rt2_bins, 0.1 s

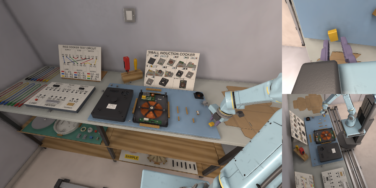R 447 -177 47, 1 -1 -100, 93 37 0, 28. Base. Camera 23 198 599, 74 12 -67, 16 -99 0

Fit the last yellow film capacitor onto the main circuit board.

0 129 130 129 122 126 104 124 128 128 128
